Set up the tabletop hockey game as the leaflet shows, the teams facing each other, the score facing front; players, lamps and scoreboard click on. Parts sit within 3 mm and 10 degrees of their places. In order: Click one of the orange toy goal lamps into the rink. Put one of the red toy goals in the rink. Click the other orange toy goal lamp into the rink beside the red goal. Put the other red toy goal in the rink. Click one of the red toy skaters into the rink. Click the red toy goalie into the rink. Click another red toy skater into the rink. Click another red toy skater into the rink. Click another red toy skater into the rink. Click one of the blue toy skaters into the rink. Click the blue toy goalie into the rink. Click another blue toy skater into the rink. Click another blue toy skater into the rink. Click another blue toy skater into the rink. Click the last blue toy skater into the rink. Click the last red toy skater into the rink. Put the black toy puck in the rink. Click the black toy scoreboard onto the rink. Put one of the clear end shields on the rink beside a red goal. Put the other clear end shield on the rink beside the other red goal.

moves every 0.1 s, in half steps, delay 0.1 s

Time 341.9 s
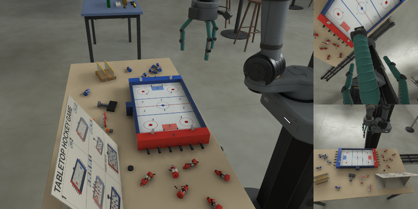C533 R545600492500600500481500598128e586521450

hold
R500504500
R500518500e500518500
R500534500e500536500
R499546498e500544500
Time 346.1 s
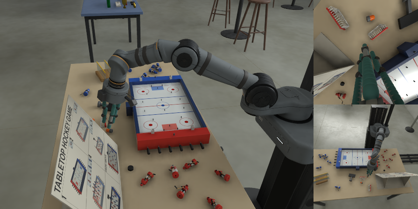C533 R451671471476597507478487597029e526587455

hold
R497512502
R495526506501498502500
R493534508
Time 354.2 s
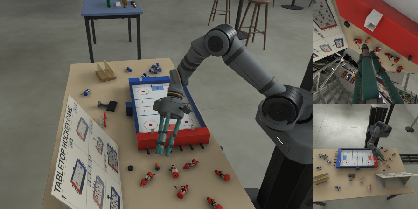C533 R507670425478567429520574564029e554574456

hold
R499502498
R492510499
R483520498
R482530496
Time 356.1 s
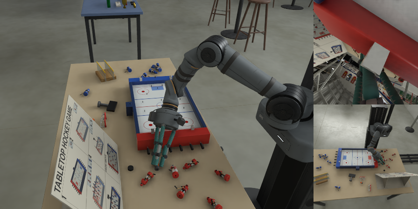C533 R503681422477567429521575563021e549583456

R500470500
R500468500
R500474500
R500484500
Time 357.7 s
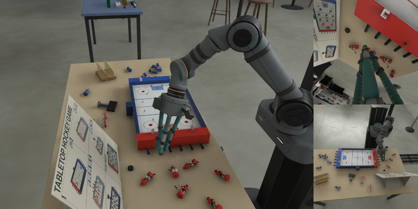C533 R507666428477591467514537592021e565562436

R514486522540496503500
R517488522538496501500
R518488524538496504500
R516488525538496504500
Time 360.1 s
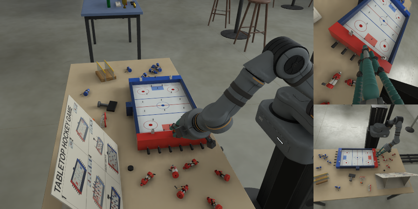C533 R521663447468569565504433574020e583567405

R499510498502500499490
R501510502
R500508500
R500508500
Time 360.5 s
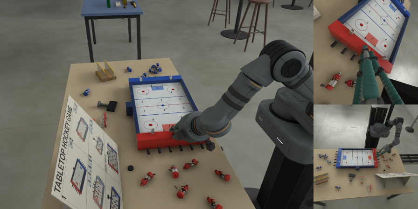C533 R521665447469569566504432573020e581569404

R500508500
R500510500
R500510500
R500512500
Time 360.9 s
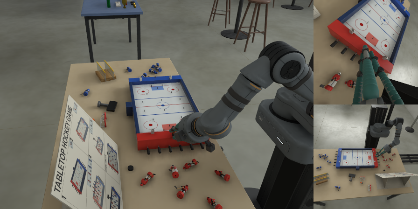C533 R521666447469568566504431573020e581570403

R500514500
R500518500
R498502501499500498500
hold
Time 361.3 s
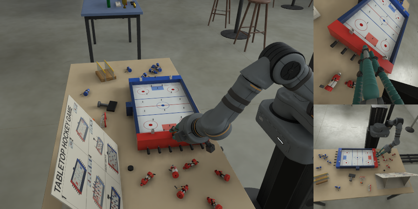C533 R521666447469567567504431572020e581570403

R500502500497500500500
hold
hold
hold
R500500500498500501506
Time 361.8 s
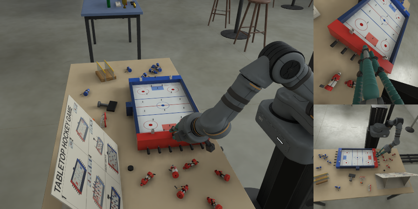C533 R521666447469568566503431573020e581570403

hold
R500498500
R500498500498500501500
hold
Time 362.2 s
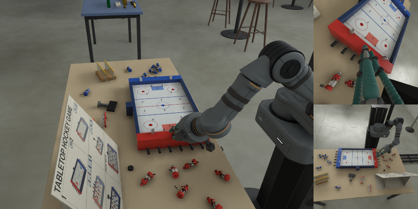C533 R521666447469569566503432573020e581569404

hold
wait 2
R500498500500500500511
hold
hold
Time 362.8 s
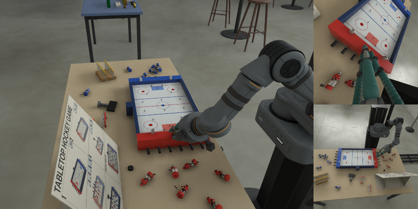C533 R521666447469569565503432573022e581569404

hold
R504494495
R509482486
R510466480
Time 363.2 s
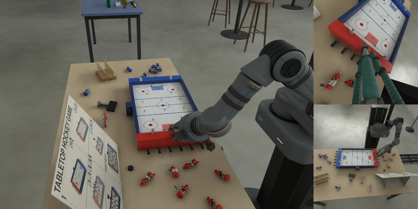C533 R521665447469569565503432573031e582568404

R510452483
R506442491
R503436498
R500444500
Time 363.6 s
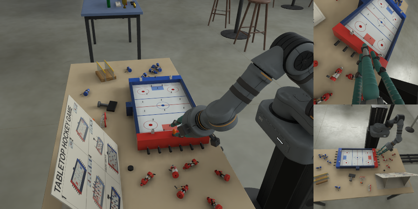C533 R523655443469569565503432573031e587562403

R500458500
R499476498
R500490500
hold
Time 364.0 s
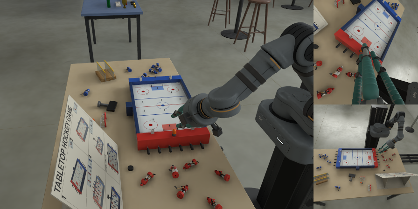C533 R523646443469569565503432574031e591557403

hold
hold
B500498500
B500493500
B500485500
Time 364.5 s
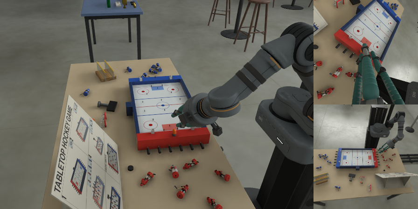C533 R523645443469569565503432573031e591557404

B500476500
B500469500
B500462500
B500455500
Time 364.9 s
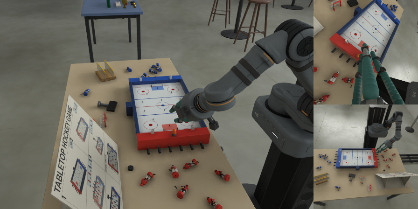C533 R521645452469569565503432573031e589557413

B500449500
B500444500
B500439500
B499435500
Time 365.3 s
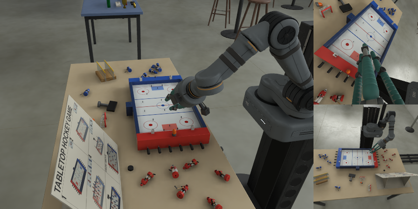C533 R517645474469569565503432573031e585557434

B499433500
B500431499
B500430499
B500430500
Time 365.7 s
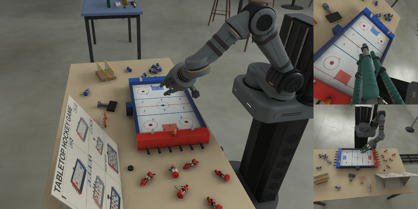C533 R512645503469569565503432573031e580557463

B500431500
B500432500
B500435500
B500438500
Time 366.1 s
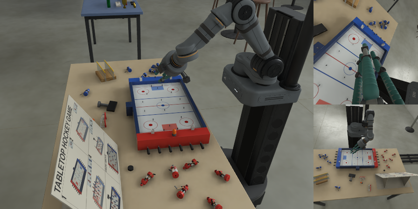C533 R506645533469569565503432573031e575557493

B500443500
B500448500
B500454500
B500460500
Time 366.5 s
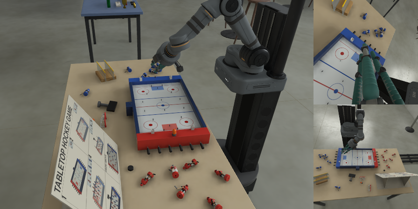C533 R502645558469569565503432573031e570557518

B500467500
B500475500
B500482500
B500490500
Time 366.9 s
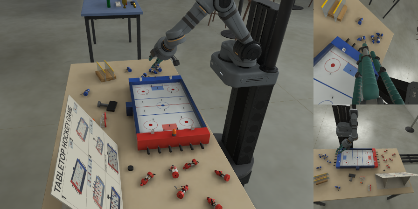C533 R499645573469569565503432573031e567557533

hold
hold
hold
hold
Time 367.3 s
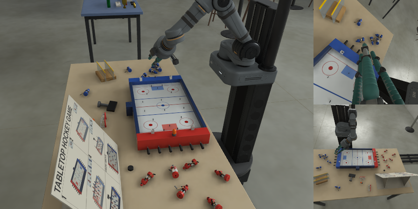C533 R498645575469569565503432573031e567557535

hold
R480496467494492499540
R458494431489486496540
R448498414486482495540
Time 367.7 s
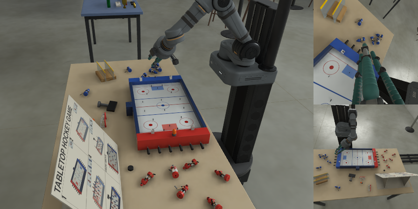C533 R497645573467570563502433574033e567557535

R444506409484480495540
R443508408484480495540
R442512406484480495500
R442516406484480495500
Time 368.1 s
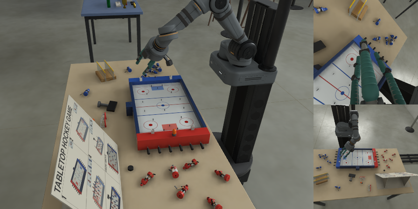C533 R484645554462577551489442581065e561558531

R442516406482480496500
R443518408483478498500
R443520408483478498500
R442520406482480496500
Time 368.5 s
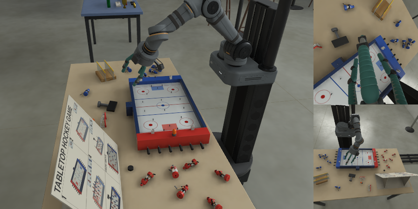C533 R471649534459584536475452584087e552563526

R442522406482480496500
R443524408482478496500
R443526408482478496500
R444528409482478496500
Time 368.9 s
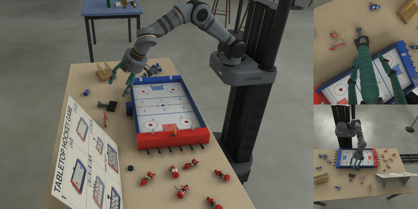C533 R458654514458588520462463584087e541570523

R445534411482478496500
R447540417483480498500
R452542426483482498500
R465536447486486498500
